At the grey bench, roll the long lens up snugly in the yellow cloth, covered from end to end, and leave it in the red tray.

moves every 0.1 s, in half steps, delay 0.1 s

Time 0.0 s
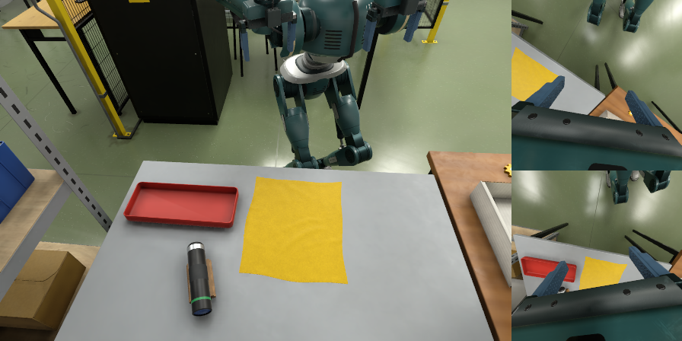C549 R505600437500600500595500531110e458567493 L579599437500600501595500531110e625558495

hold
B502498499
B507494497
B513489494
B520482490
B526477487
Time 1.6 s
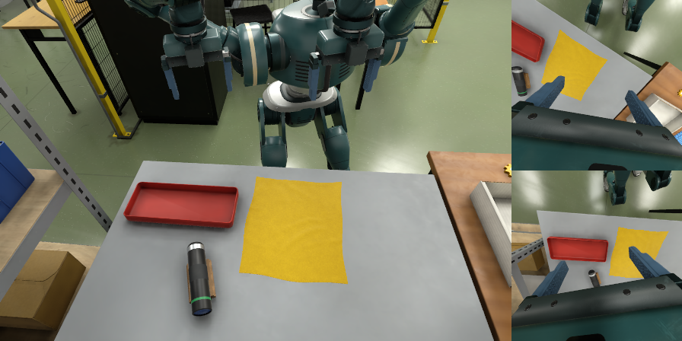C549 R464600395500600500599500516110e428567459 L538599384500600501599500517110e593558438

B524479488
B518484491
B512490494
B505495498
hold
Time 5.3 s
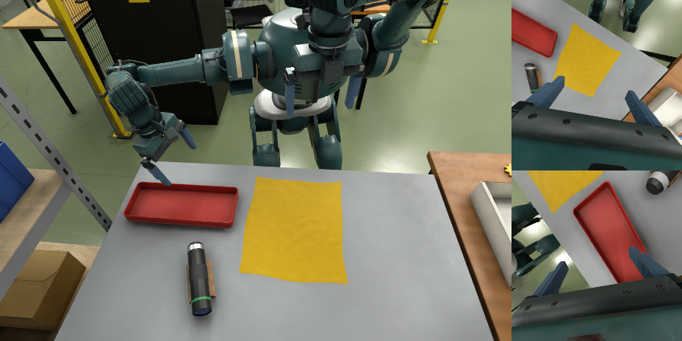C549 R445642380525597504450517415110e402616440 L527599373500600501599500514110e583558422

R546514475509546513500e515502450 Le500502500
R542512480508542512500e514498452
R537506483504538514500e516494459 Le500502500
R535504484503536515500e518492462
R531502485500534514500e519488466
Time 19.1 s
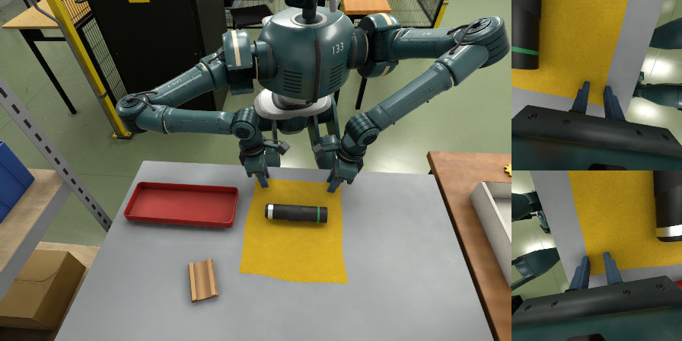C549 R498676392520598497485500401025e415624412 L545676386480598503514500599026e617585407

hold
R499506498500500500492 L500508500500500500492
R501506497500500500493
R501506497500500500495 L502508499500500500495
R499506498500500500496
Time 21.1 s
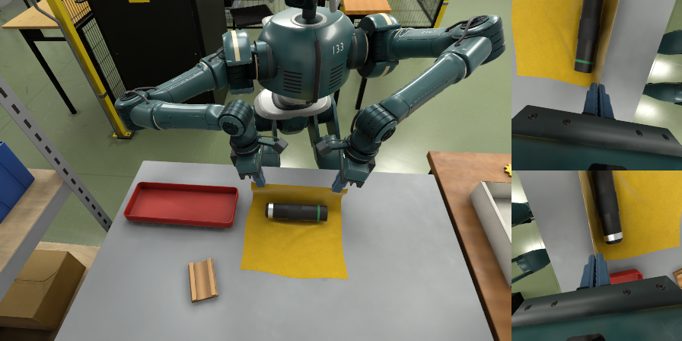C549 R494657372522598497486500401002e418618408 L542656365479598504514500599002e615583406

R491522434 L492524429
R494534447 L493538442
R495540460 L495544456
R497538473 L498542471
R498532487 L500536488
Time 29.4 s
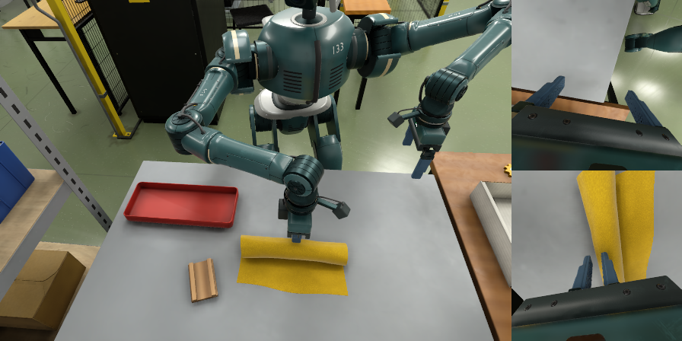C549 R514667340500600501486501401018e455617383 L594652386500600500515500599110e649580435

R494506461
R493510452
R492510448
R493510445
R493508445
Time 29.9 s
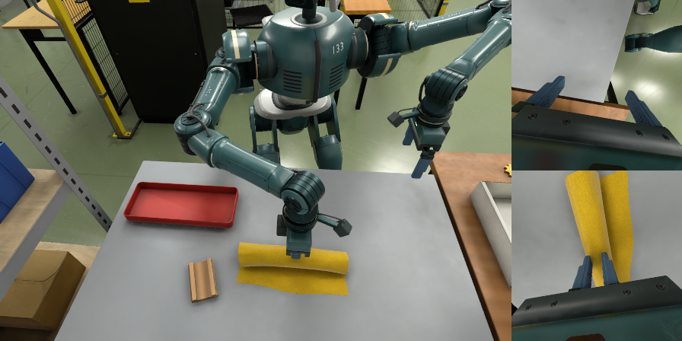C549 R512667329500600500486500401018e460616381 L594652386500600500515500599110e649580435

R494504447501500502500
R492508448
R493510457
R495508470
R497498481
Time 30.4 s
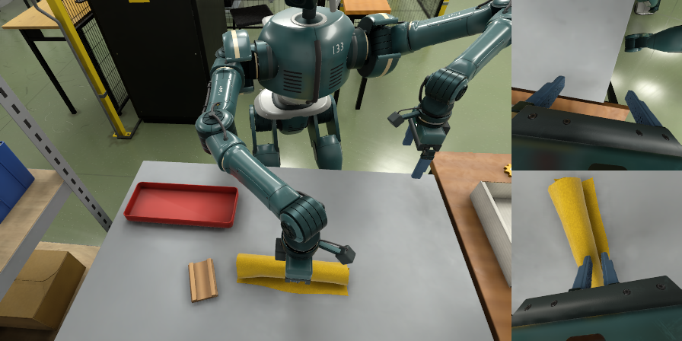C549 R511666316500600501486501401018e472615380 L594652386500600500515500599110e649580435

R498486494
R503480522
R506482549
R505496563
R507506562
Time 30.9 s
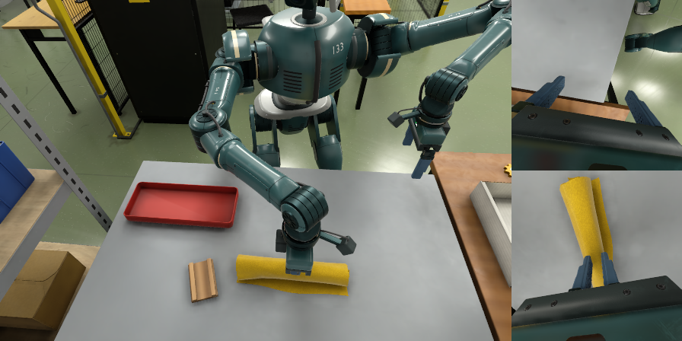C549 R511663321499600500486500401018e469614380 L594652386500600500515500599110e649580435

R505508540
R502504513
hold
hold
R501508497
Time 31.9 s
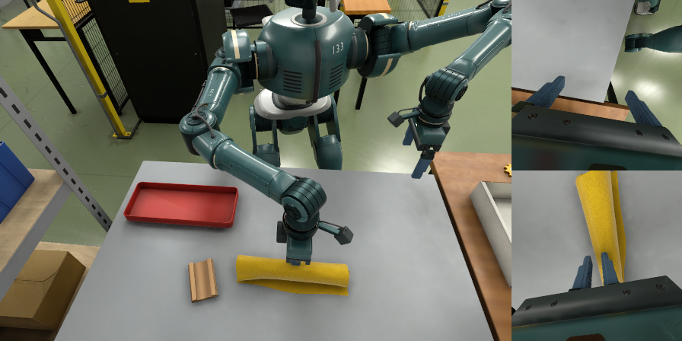C549 R512667326500600500486500401018e463616381 L594652386500600500515500599110e649580435

R496510457
R495512456
R495512463
R496508472
R496494483
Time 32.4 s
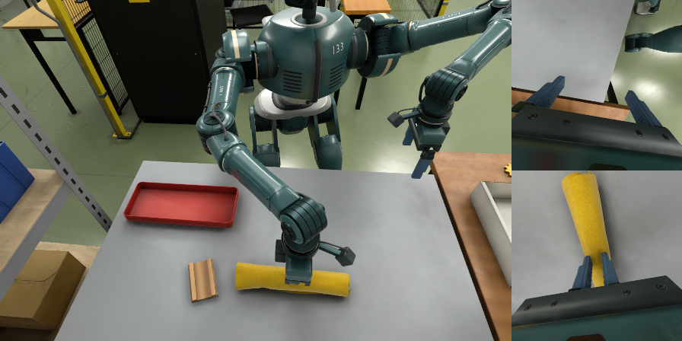C549 R511667315500600501486501401018e473615380 L594652386500600500515500599110e649580435

R498484489500500500540
R501476497500500500540
R502476503500500500540
R502484506500500500540
R499492506500500500535
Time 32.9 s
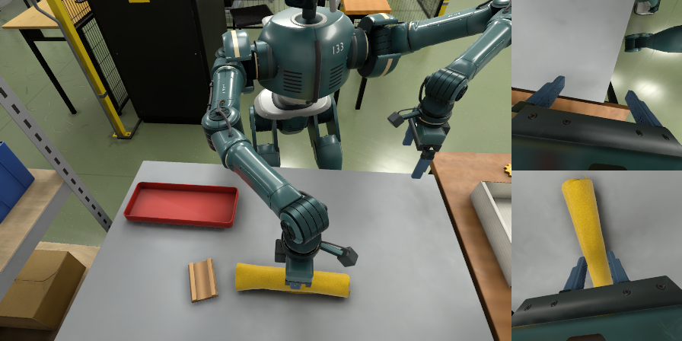C549 R510663314500600501486501401042e476613380 L594652386500600500515500599110e649580435

R499500503
R499506503
hold
R500504500
hold
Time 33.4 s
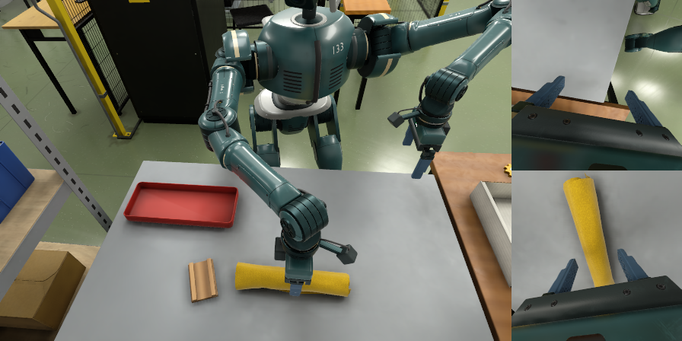C549 R510663315500600501486501401072e475613380 L594652386500600500515500599110e649580435

hold
R499516503
R499532503
R499542503
R502542503
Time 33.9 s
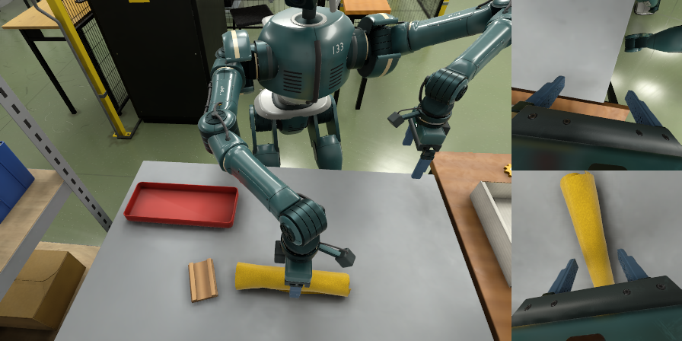C549 R510667315500600501486501401072e474615380 L594652386500600500515500599110e649580435

R502540503
R501534502
R500520500
R498508501
hold
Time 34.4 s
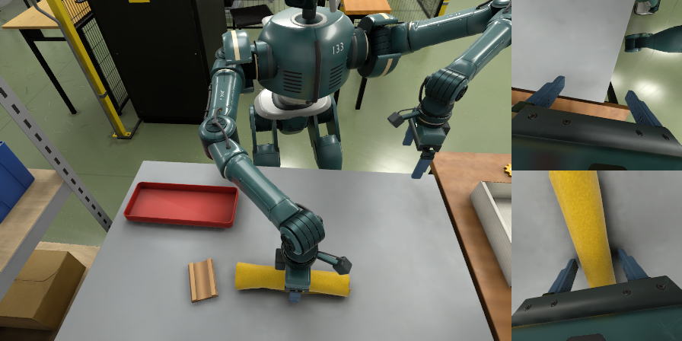C549 R510676316499600501486501401072e473620380 L594652386500600500515500599110e649580435

R500500500500500500492
hold
hold
R500500500500500500492
hold
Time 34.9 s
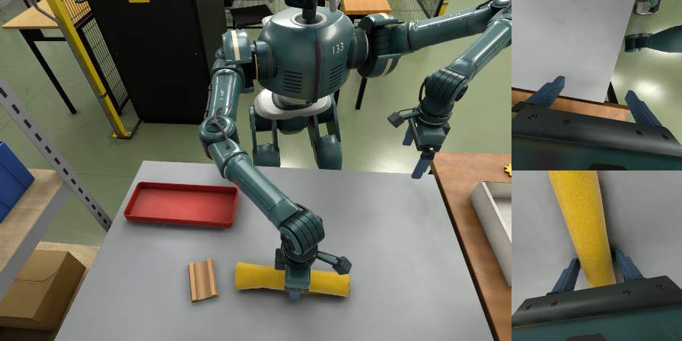C549 R510676316499600501486501401060e473620380 L594652386500600500515500599110e649580435

R500500500500500500492
hold
R500500500500500500492
hold
hold
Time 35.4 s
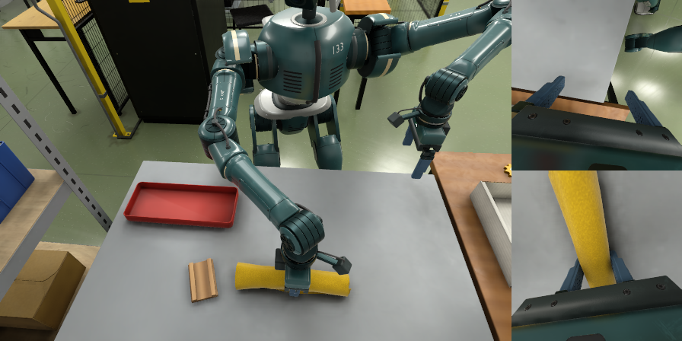C549 R510676316499600501485501401045e473620380 L594652386500600500515500599110e649580435

hold
R500500500500500500492
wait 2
R500472500
R498442501
R493414504
R482404512
R454424528
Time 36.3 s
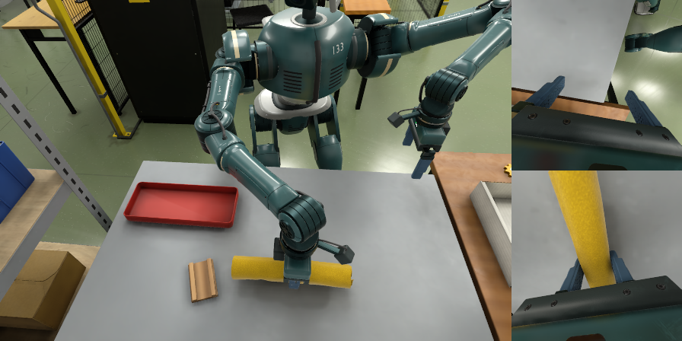C549 R510663317500600501486501401045e472615380 L594652386500600500515500599110e649580435

R426452544
R410482552500500500500 L498500501
R408494553
R409500555500498500500
R406500554
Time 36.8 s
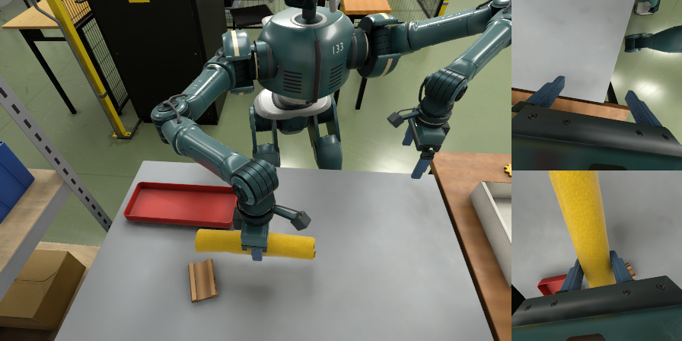C549 R489654329500600500486500401045e448611386 L594652386500600500515500599110e649580435

R405500555
R407500556
R407500556
R410498552
R410498552500498500500
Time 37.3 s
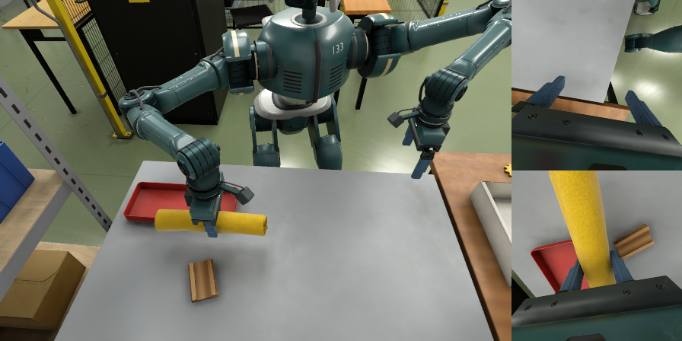C549 R465654344500600500487500401045e424613401 L594652386500600500515500599110e649580435

R408498553
R412498552
R417498549
R438498536
R462498522
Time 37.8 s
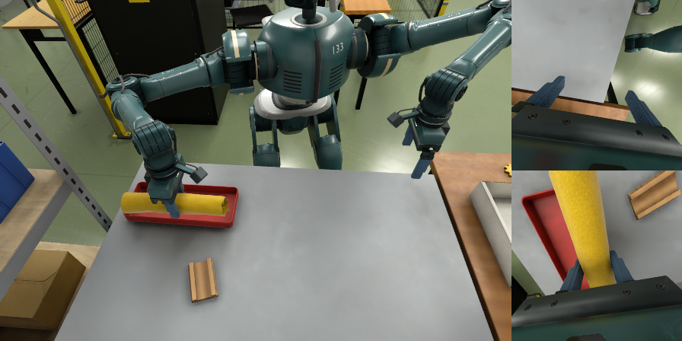C549 R441654358500600499488499401045e409615421 L594652386500600500515500599110e649580435

R483498511
hold
hold
hold
hold
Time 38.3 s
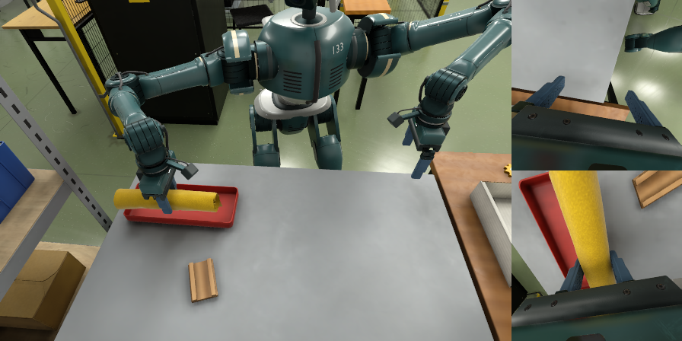C549 R438654360500600500488500401045e407615425 L594652386500600500515500599110e649580435

R500498500
hold
hold
hold
hold
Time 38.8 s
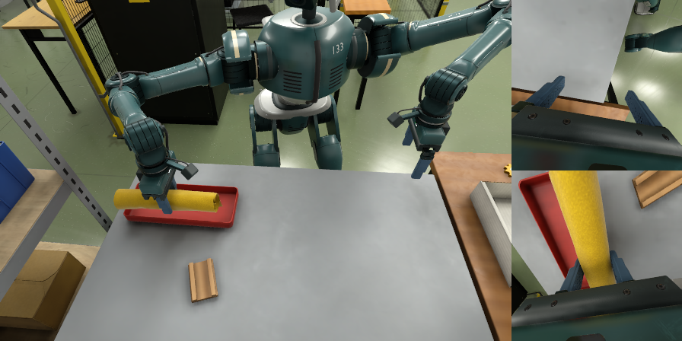C549 R438654360500600500488500401045e407615425 L594652386500600500515500599110e649580435

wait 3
R501500502
R502516513
R504536524
R502546529
R504548531502498499500
R504544531
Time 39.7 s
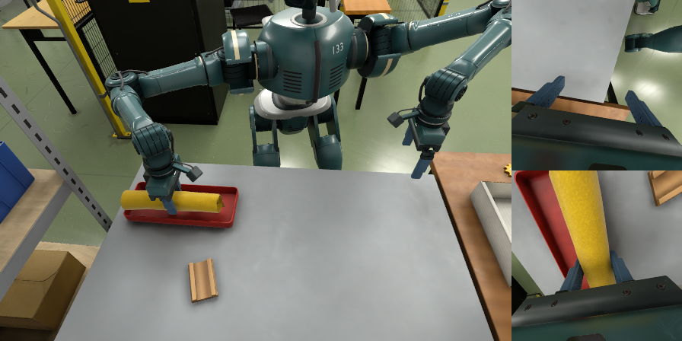C549 R439662365499600500488500401045e405616429 L594652386500600500515500599110e649580435

R505540530
R504534531
R504528528
R503522522499500498500
R502518518
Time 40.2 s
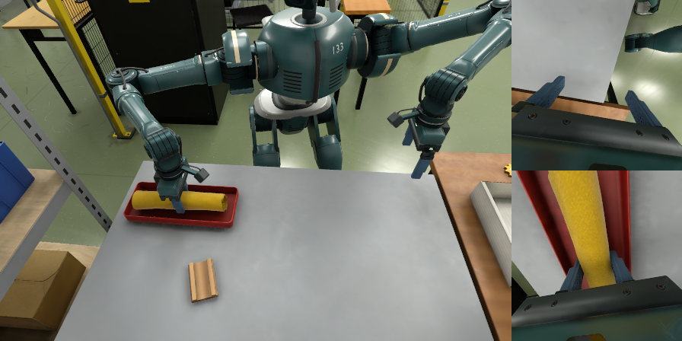C549 R440672373500600500488500401045e403617436 L594652386500600500515500599110e649580435

R500514512
R502510506
R501510504
hold
hold
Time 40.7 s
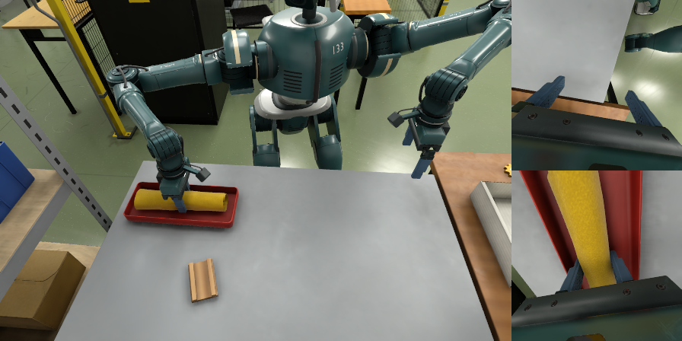C549 R440674375500600499488499401045e402617439 L594652386500600500515500599110e649580435

R500498500500500500500
hold
hold
R500500500
R500502500500500500513
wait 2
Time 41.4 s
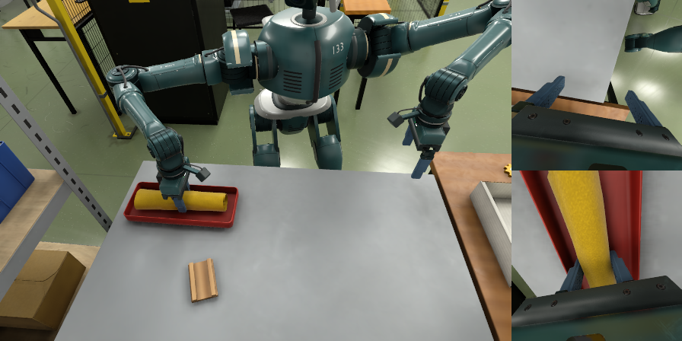C549 R440674375500600499488499401050e402617439 L594652386500600500515500599110e649580435

hold
R500498500
R498484501503500501500
R498466501503500501540
R501450502500500500540
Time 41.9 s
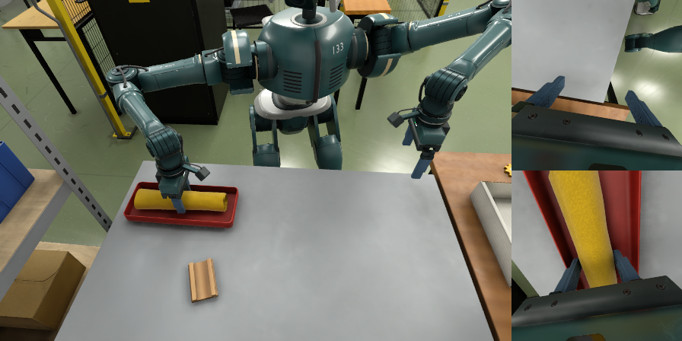C549 R440672375500600500488500401062e402617439 L594652386500600500515500599110e649580435

R500440500500500500540
R498426501500502500534
R500412500
R500422500
R500440500
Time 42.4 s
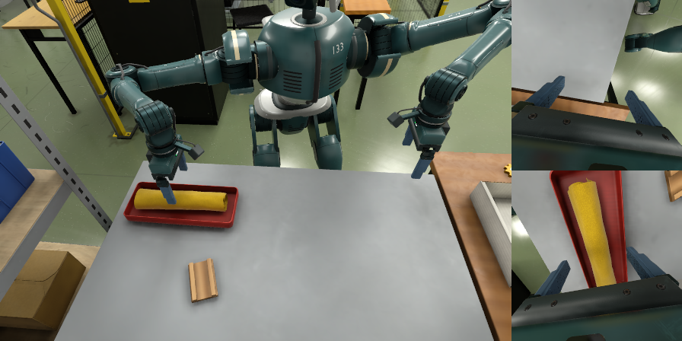C549 R440653375501600499488499401107e402616437 L594652386500600500515500599110e649580435

R498466501
R498486501501500502500
hold
hold
hold
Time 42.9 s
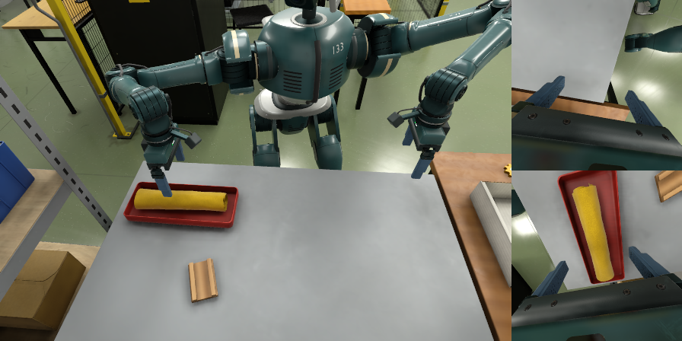C549 R440646375500600500488500401110e403615435 L594652386500600500515500599110e649580435

hold
hold
hold
hold
hold
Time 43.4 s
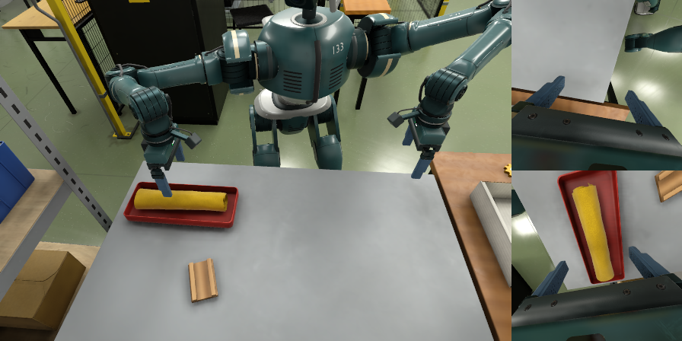C549 R440647375500600500488500401110e403615435 L594652386500600500515500599110e649580435

hold
hold
hold
hold
hold
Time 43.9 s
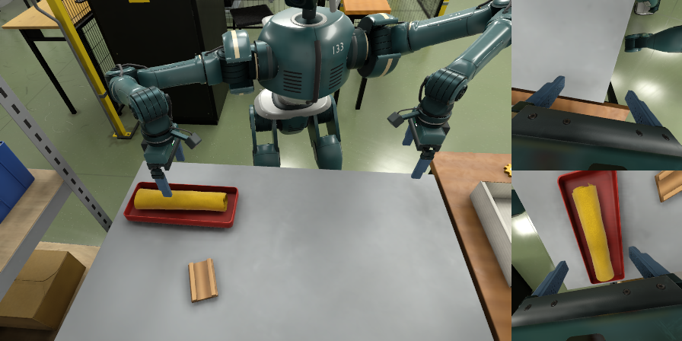C549 R440647375500600500488500401110e403615435 L594652386500600500515500599110e649580435

done
